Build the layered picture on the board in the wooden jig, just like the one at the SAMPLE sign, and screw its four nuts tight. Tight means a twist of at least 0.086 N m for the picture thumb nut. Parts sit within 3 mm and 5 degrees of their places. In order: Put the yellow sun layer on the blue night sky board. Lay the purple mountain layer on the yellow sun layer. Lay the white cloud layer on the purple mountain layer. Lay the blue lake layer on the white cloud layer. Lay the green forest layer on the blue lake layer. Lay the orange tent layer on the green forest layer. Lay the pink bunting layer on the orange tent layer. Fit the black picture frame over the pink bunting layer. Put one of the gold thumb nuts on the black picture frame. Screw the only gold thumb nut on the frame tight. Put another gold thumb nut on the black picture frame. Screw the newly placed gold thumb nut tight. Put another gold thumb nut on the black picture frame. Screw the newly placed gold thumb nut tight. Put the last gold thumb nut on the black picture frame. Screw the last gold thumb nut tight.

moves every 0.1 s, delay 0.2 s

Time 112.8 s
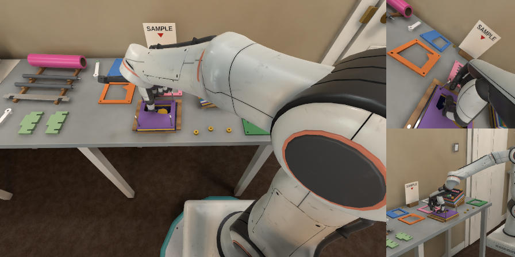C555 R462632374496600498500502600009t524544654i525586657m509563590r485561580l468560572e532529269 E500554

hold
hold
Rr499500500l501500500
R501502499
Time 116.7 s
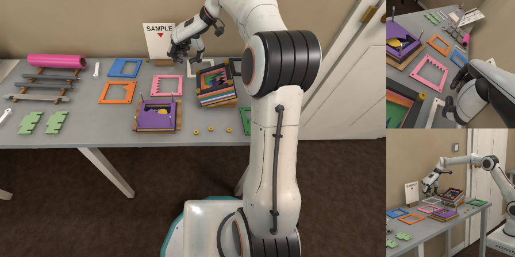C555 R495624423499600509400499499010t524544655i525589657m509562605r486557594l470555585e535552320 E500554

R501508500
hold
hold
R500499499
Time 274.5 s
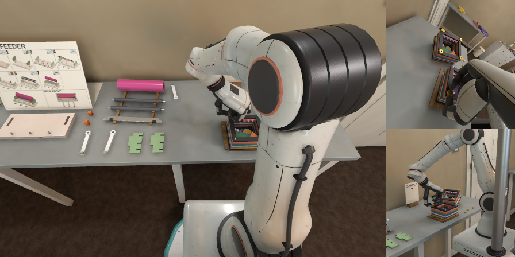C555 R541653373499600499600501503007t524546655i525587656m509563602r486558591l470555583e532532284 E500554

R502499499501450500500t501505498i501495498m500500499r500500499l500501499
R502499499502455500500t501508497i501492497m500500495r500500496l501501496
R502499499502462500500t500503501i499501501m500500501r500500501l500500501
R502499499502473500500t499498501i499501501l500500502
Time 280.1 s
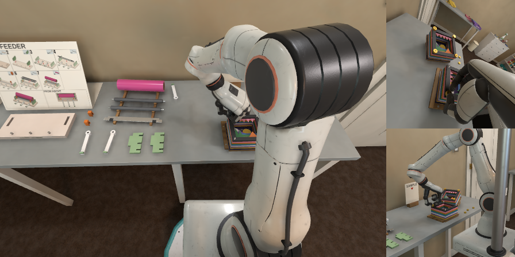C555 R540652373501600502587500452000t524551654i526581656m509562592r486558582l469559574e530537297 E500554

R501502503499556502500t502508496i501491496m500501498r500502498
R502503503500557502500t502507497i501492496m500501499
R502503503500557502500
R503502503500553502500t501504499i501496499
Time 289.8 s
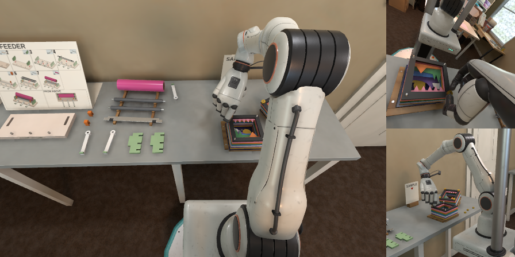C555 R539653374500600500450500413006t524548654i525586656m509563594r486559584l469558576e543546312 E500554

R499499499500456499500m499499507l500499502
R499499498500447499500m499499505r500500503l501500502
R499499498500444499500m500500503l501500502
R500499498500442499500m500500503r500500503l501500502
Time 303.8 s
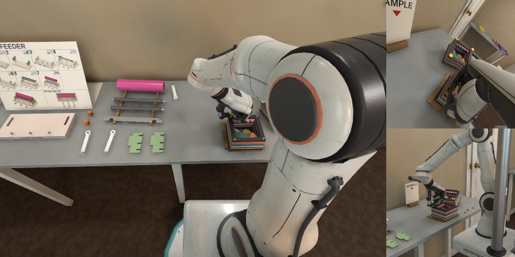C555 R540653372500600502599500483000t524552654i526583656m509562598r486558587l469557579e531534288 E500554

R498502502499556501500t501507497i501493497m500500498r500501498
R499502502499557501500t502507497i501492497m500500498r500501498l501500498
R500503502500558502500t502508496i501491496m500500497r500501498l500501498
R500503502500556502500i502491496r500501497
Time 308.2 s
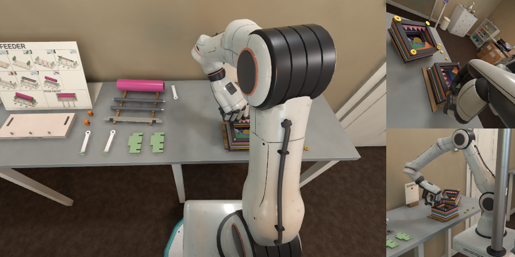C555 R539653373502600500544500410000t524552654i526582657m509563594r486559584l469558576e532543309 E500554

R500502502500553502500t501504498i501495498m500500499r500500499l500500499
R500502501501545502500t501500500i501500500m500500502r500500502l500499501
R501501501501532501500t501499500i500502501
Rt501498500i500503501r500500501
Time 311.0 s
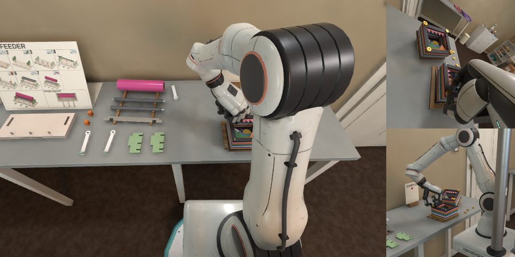C555 R540653372501600500581500442000t523551654i526581656m509562601r486558589l470556581e530538298 E500554

R500502500500537501500
R500501500500531501500
R501501500500523501500t502505499i500497499m500500499r500500499l500500499
R501501500500515501500t501503499i500498499
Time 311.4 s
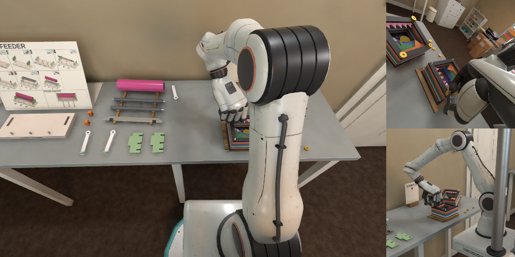C555 R539653372501600500547500412000t523551654i526581656m509562600r486558589l470556581e532543308 E500554

Rt501500500i500501500m500500501r500500501l500500501
Rt501499500m500500501r500500501l500500501
Rt501498500i500502500
Rt501497500i500503500
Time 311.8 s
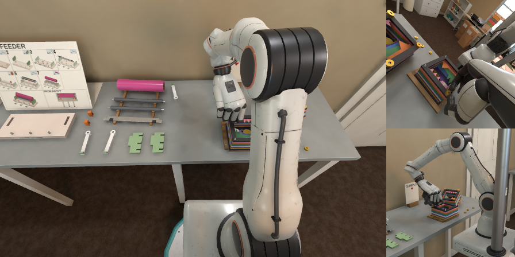C555 R539653373500600500535500406000t522550654i526581656m509562601r486558589l469556581e533544310 E500554

Rt501497500i500503500
Rt501497500
Rt500499500i499502500m500500501r500500501l501500501
Rt500500501i499502501m500500503r500500503l501500502
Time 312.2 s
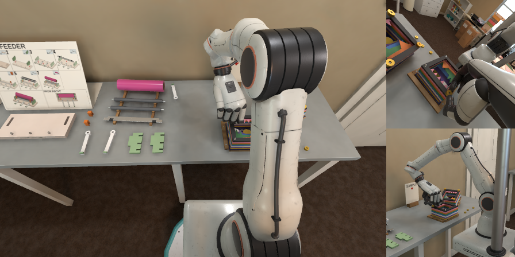C555 R539653373500600500535500406006t524546654i526585656m509562601r486558589l469556581e533544310 E500554

Rt501500501
Rm499500503r500500503l500500502
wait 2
R502499500t500502499i500499499
R503499500t500505498i500496498m500500498r500500498l501500499
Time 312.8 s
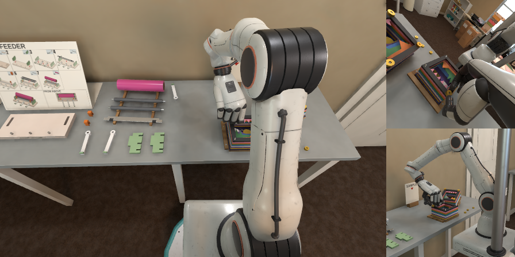C555 R539653373500600500535500406007t524546655i525587657m509562605r486557594l469556584e533544310 E500554

Rt500505500i500495500m500500501r499500500l501500501
hold
Rt500497501i500496501r500500501
R501500499t501502499i501497499m500501500l500500499
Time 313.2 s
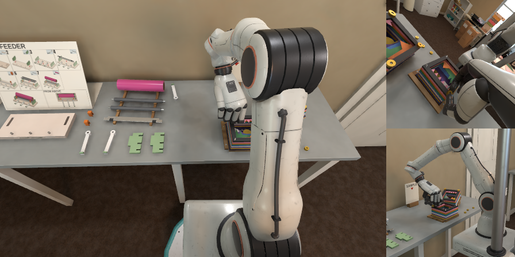C555 R540653373500600500535500406001t524550655i525583657m509561605r486557594l470556585e533544310 E500554

Rm500500498r500500498l500500498
Rt500504499i500497498m500500497r500500497l500500497
Rm500500497r500500497
R501500499500502500500i500497499r500500498l501500498
R500500499500510500500m500500498
R500500500500520500500t501504499r500501499
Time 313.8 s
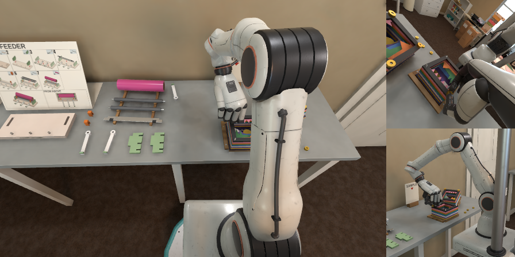C555 R540653373500600500534500406000t524550654i526581656m509562602r486557590l470556582e534544310 E500554

R501500500500530501500
R501500501500536501500
R501500501500537501500
R501501500501534501500
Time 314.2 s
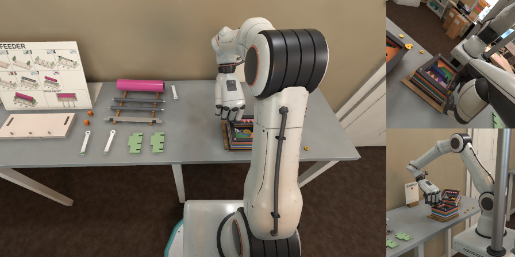C555 R540653373501600500493500400000t523550654i526582656m509562600r486558589l470556581e538546313 E500554

R501501500501527501500
R500501500501519501500t502502499
R501501500501511501500t500501500i500499500
Rt500499500i500501500
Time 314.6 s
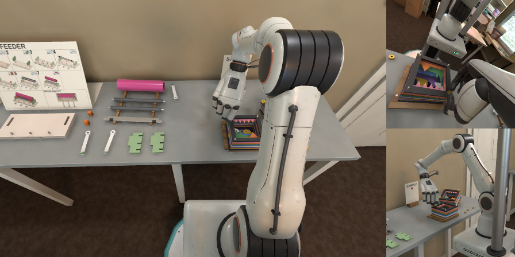C555 R540653374501600500453500412000t523551654i526582656m509562600r486558589l470556581e543546313 E500554

Rt500498500
R500500499t500497500i500502500
Rt500497500i499503500
hold
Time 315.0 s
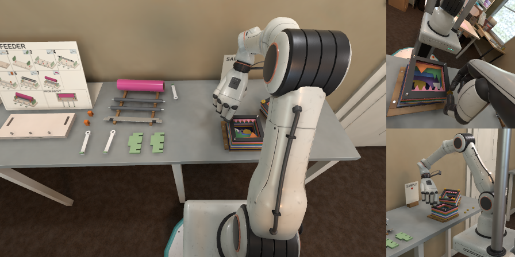C555 R540653374500600500450500413002t523549654i526583656m509562600r486558589l470556581e543546312 E500554

Ri499502500m500500501
Rt501500500i500501500m500500503r500499502l500500502
Rr500500503
Rt501500501m500500503l500500503
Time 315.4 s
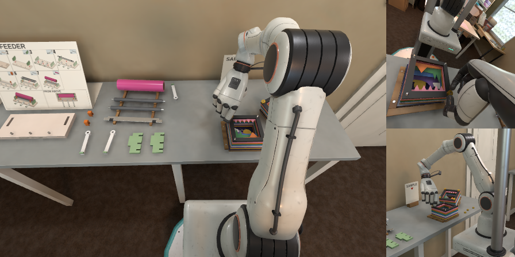C555 R540653374500600500450500413006t523547654i525586656m509562601r486558590l470556581e543546312 E500554

Rm500500503r500500502
hold
R500499499500498500500
R500499499500487500500
R499498498500473500500
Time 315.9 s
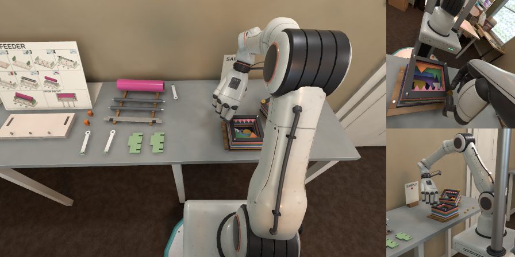C555 R540653374500600500451500413006t524547655i525587656m509561605r486557593l470556584e543546312 E500554

R498499498500463500500
R499499498500458499500
R500500497499460498500t500503499i500498499m500501499
R500500497499467498500t500502500i500498500m500501500
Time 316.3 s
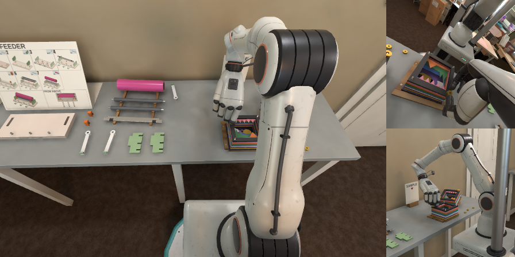C555 R540653373499600501500501400006t524547655i525587656m509561605r486557593l470556584e537546312 E500554

R500500498499481499500t500505500i500496500
R500499499500494499500t500499500i500496500
Ri500495500
Rt501503498i501497498
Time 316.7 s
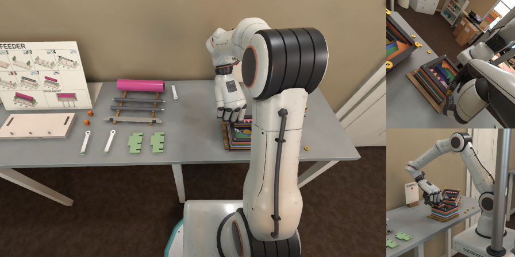C555 R539653373500600500531500405002t524549655i525583657m509562605r486557593l470556584e534544310 E500554

Rm500500498r500500498l500500498
Rt501506498i501497498m500500496r500500497l500500497
Rt500503499r499500497
R501500499500502500500i500498500
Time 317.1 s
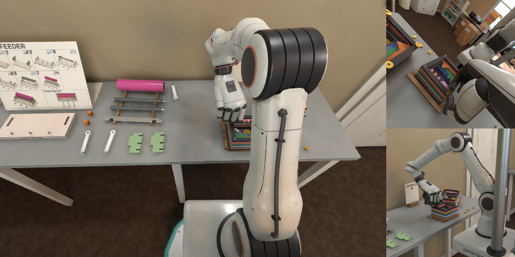C555 R539653373500600500531500405000t524550654i526582655m509562603r486557591l469556583e534544310 E500554

R501500499500512500500l501500499
R500500499500520501500
R501500499500515501500t501503499
R501500499
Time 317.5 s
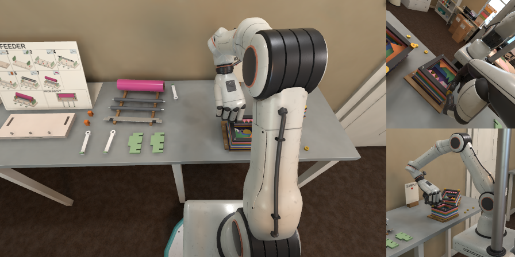C555 R539653373500600500515500401000t523550654i526582656m509562601r486557590l470556581e535545312 E500554

hold
hold
R500500499500511500500
R500500500500521500500
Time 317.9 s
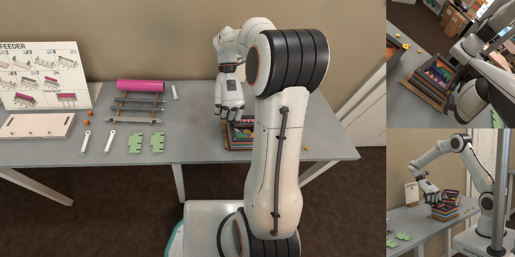C555 R539653373500600500508500400000t523550654i526582656m509562601r486557590l470556581e536546312 E500554

R501500500500516500500
R502500499
hold
hold
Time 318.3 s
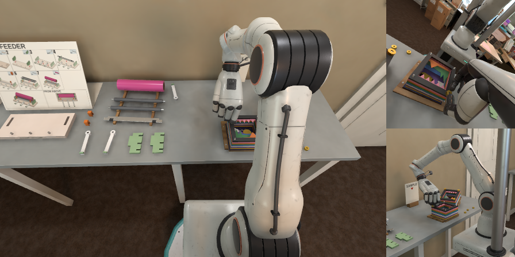C555 R539653373501600500490500401000t523550654i526582656m509562601r486557590l470556581e538547313 E500554

R502501499500512501500
R502501500500522501500
R502500500501515500500
R502500499501505500500
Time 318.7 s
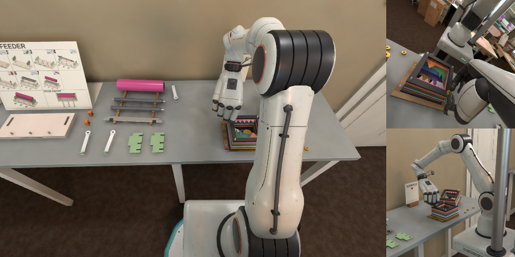C555 R539653374500600499473499404000t523551653i526582656m509562601r486557590l470556581e540547314 E500554

hold
hold
R501501499500511501500
R501501499500521501500t503503500
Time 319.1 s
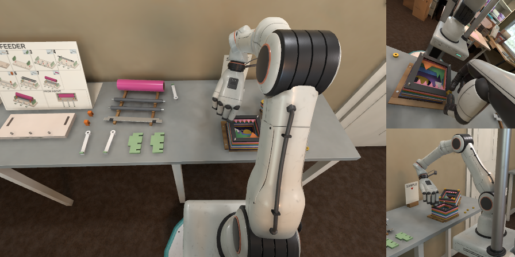C555 R539653374501600500467500406000t523551653i526582656m509562601r486557590l470556581e541546313 E500554

R501501499501516500500
R501501499501505500500
hold
hold
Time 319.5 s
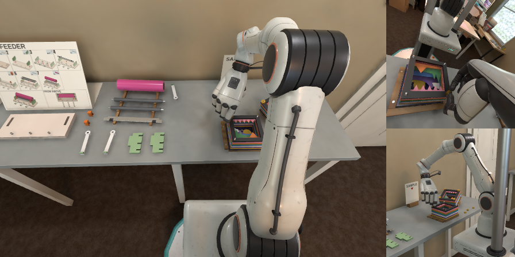C555 R539653374501600500450500413000t524551654i526582656m509562601r486557590l470556581e543546312 E500554

Rt501501500i500499500
Rt500499500i500499500
Ri500501500
Rt500498500i500502500
Rt500497500i499503500
R500500499
Ri500502500
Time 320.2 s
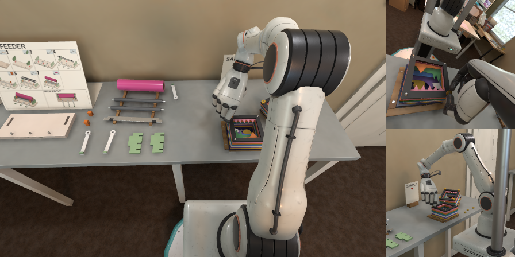C555 R540653374500600500450500413002t524549654i526583656m509562601r486557590l470556581e543546312 E500554

Rm500500502r500500502l500500501
Rt501499501m500500503r500500503l500500502
Rl500500502
Ri499501501m500500502r500500502l501500502
hold
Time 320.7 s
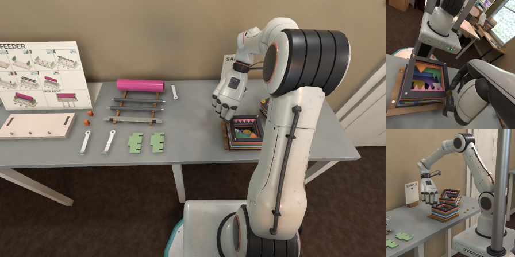C555 R539653374500600500450500413006t524547654i526586656m509562604r486557592l469556583e543546312 E500554

hold
R501498498500487500500m499500501
R501497498500472500500
R499497498500462500500
R499498497500458499500i500499499
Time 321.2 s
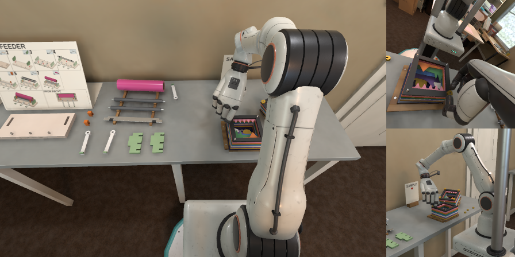C555 R540653374500600501469500405007t524546655i525587657m509562605r486557593l470556584e541546313 E500554

R500499497499461499500t500503499i500497498m500500499r500500499
R500500497499467499500t500502500i500497500m500500501r500500501
R500499499500481499500t500504500i501496500m500500501
R500499499500494499500t500503500i501496500
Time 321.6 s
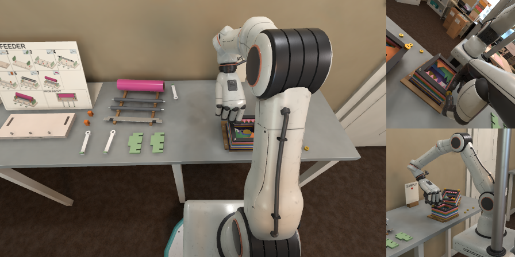C555 R540653373499600501529501404003t525549654i525585657m509561605r486557594l470556584e535544310 E500554

Rt500503500i501495500
Rt500498500i500495500
Rt500498500i500499500
Rt500503498i500497498m500500498r500500498l500500499
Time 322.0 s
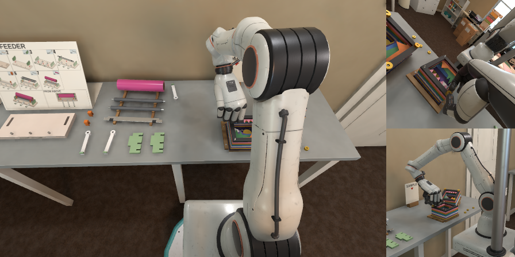C555 R540653373500600500531500405001t524549654i526580657m509561606r486557594l470556584e534544310 E500554

Rm500500497r500500497l500500498
Rt500505499i500497499m500500496r500501496l500500497
Ri501496499m500500496r500501497
Rt501506498i501496498r500501497l501500498
Ri501494497m500500497r500501497l501501498
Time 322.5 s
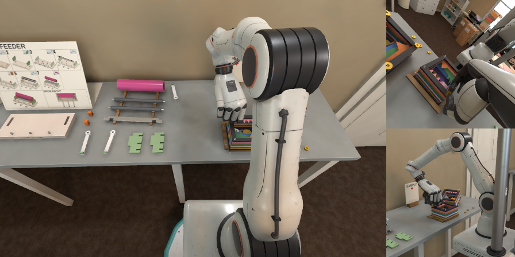C555 R540653373500600500531500405000t524550655i526580657m509562601r486558590l469556581e534544310 E500554

R501500499500502500500t501507497l501501498
R501500499500511500500
R501500500500520500500t501509497i501493497m500501498r500500498l500500499
R501500500500515500500t502509496i501492496l500500498
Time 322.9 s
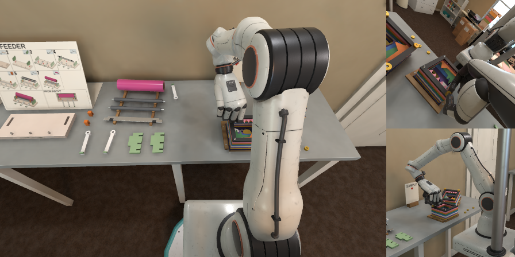C555 R540653373500600500520500402000t523550655i526580657m509562598r486558587l470557579e535545311 E500554

hold
R500500499t504510495i502491495m500500498r500501498
hold
R500500499500502500500t504512495i502490495m500500498l501501499
R500500499500512500500
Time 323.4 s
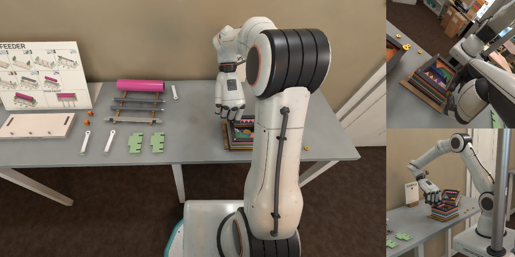C555 R540653373500600500511500401000t522550655i526580657m509563595r486559585l469557577e536545312 E500554

R500500500500521500500t504513494i501489494m500500498r499501498l500501499
R501500500500516501500
Rt506514493i502488494l500500498
hold
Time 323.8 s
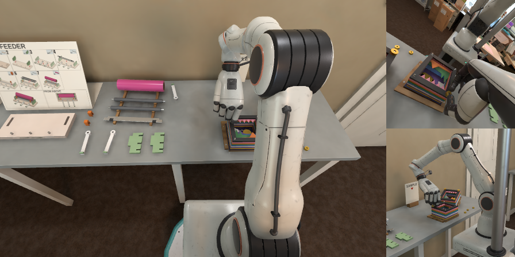C555 R539652373500600500490500401000t521550655i526580656m509563593r485560583l469558576e538546313 E500554

Rt506516492i502487493m500501498r500501498
R501500499500502500500
R501500499500512500500
R501500500500520500500t507517491i503486492m500500499r500500498l500501499
R502500499501515500500
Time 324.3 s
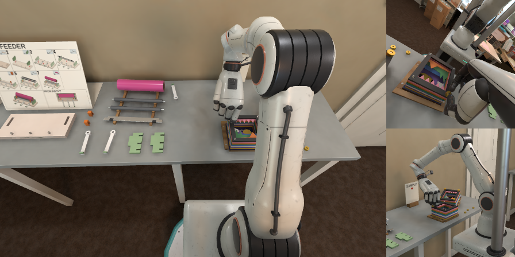C555 R539652373500600500486500401000t521550655i526580656m509564591r486561582l469558574e539546313 E500554

hold
Rt508518491m500501499r500501499l501500499
hold
Rt506514494i501489495m500500499
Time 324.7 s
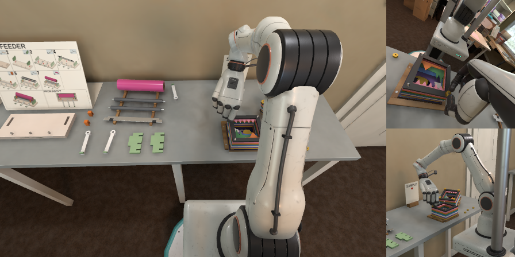C555 R539652373500600500469500405000t521550655i526580656m509564590r486560580l469559573e541546312 E500554

Rt502505498i500496498m500499500l500500501
Rt500499500i501500500m500499501r500499500
Rt500498500i500501500
Rt500497500i500502500
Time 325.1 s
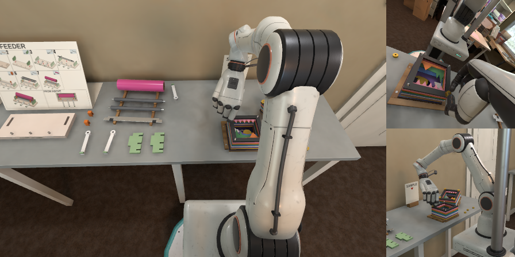C555 R539652373500600500469500405000t520550655i526580656m509564590r486561580l469559573e541546312 E500554

R501500500t500497500i500503500
Rt500496500i500505500
Rt500498500
Rt501499500i499503500m500499504r500499502l500499502
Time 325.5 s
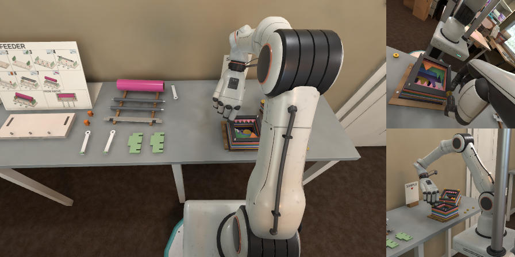C555 R540653373500600500469500405004t520547655i526582656m509563591r486560580l468559573e541546313 E500554

Rt502500500m500499508r500499505l501497504
Rt503501500m500499510r500499505l502496505
Rt503501500m500500508r500498509l501499507
Rm500500503l501500505
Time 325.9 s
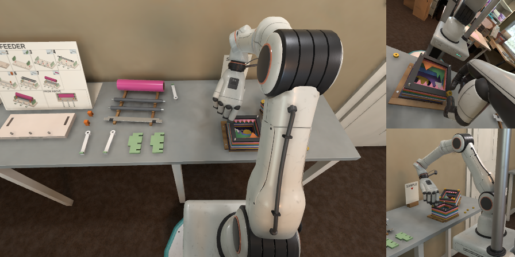C555 R540653373500600500469500405007t522546655i525586656m509562598r486559585l469556577e541546313 E500554

Rm500500503r500499506l500501504
Rm500500503l501500503
R501498499t500497500i499503500r500500502
R502491498t500496500i499504500
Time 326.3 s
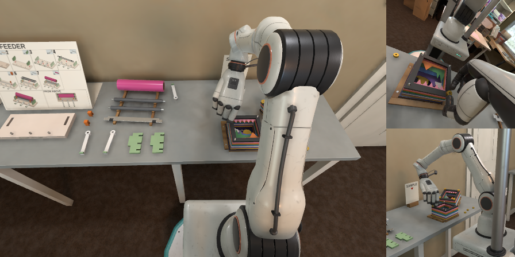C555 R540653373500600500469500405006t524547655i525587656m509562603r486557592l469556583e541546313 E500554

R505483497500497500500
R517479491500490500500
R530480485499483500500
R539484480499478500500
